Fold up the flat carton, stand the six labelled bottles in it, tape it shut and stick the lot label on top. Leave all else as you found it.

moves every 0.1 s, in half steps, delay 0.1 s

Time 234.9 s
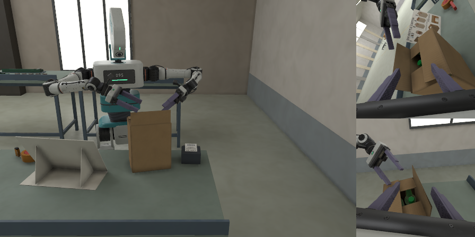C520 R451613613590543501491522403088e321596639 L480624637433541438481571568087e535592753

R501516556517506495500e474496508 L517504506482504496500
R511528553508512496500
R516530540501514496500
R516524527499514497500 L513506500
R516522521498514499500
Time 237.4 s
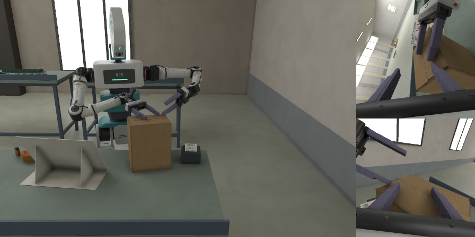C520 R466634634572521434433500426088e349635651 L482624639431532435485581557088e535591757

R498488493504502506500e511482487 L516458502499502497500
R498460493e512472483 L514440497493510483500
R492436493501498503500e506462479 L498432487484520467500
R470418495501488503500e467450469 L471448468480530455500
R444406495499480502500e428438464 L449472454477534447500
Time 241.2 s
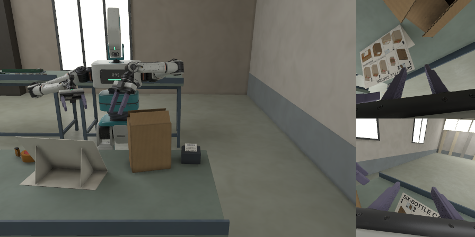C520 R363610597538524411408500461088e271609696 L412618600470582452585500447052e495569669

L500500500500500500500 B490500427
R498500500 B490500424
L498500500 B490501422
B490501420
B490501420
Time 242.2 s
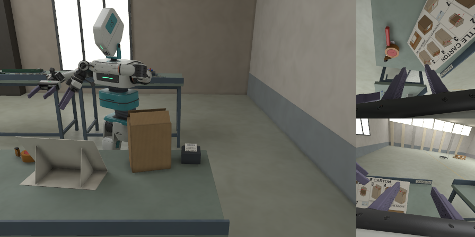C520 R289610652482524405402500519088e267609785 L331618627448582477540500409052e438569637

B492500438
B493501445
B494501451
R503500498 B495500459
R502500499 L502500499 B496500467
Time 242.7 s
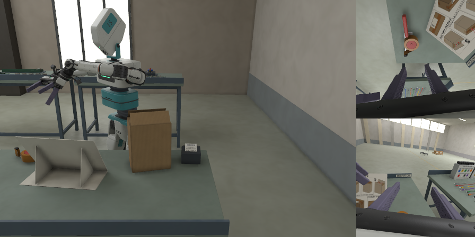C520 R271610682462524411408500540088e278609814 L308618648444582489520500402052e416569635

B497500475
R500500497 B498500484
R502500496 L503500497 B499500493
hold
hold
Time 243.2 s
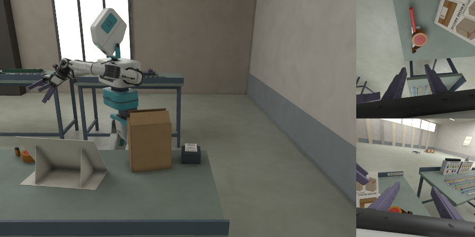C520 R268610691456524414411500546088e282610821 L301618655443582493513500401052e410569635

hold
L499500501
hold
hold
L501522499
L503550497
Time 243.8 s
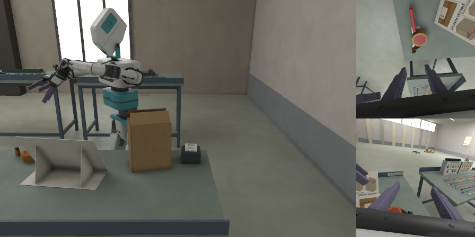C520 R268610691456524414411500546088e282610821 L302620655443582493513500401052e411570634

L507582496
L510604496
L511614495e506546489
L511614495e503548492
L511614497e500548494
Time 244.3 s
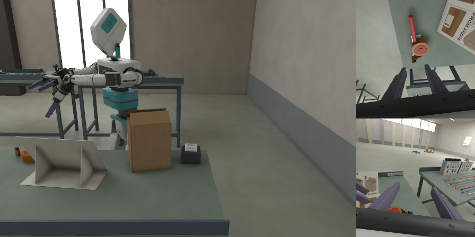C520 R268610691456524414411500546088e282610821 L304644654443582493513500401052e412579632

L510614496
L509614495
L506614495
L500616494
L495610494
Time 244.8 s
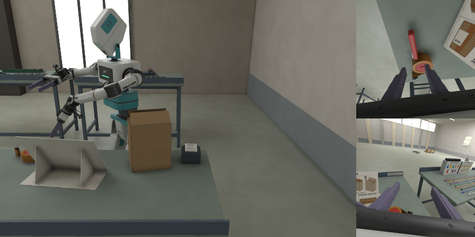C520 R268610691456524414411500546088e282610821 L306680652443582493513500401052e410598632

L487586495
L483556497
L490526498
L499506499
hold
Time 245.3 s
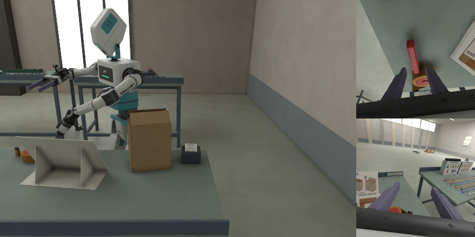C520 R268610691456524414411500546088e282610820 L303693652443582493513500401052e406606634

L500500500
L497502500
L492510500
L484522498500498500500
L473542498
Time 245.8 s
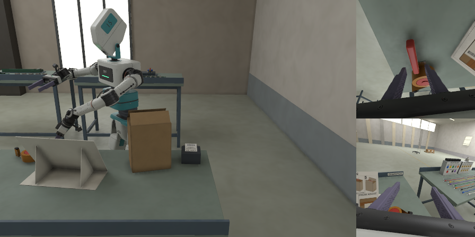C520 R268610691456524414411500546088e282610820 L302695651443582493513500401052e405606635

L463552496
L468548498
L476534495
L485522495
L490514498
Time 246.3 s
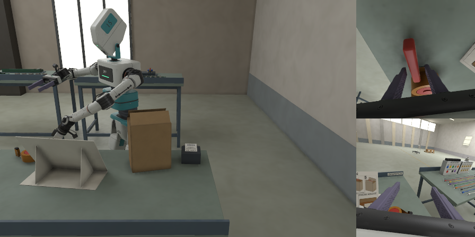C520 R268610691456524414411500546088e282610820 L294706650443582492514500401052e396613641

L494506500
hold
hold
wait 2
L500500500500498500460
L500500500500498500460
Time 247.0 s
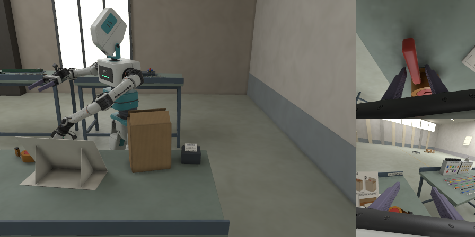C520 R268610691456524414411500546088e282610820 L293708650443582492514500401052e395615642

L500500500500500500460
L500500500500500500460
L500500500500500500475
hold
R512500492 L501492499
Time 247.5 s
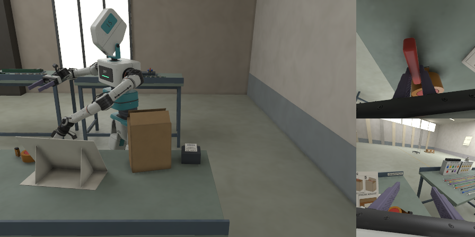C520 R268610691456524414411500546088e282610821 L293708651443582492514500401022e395615642

R530502477500496500500 L501478499
R558502456501494499500 L497454497501498501500
R582502439503492497500 L494432497503496506500
R598502429501490499500e495522395 L491428479514484515500
R603504428501490499500e502518388 L483444450533466526500
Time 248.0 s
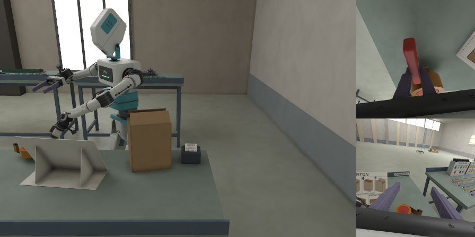C520 R282610680461526412409501541088e280614808 L293697650443582493518503402022e397610639

R604504427501490499500e510520386 L474454423546454534500
R603506428500490500500e522520389 L472454409548452537500
R602504431499492501500e530518392 L469436406548454537500
R604508432499492501500e538516395 L470418410550456533500
R604510432499492501500e547514401 L471400420552458528500
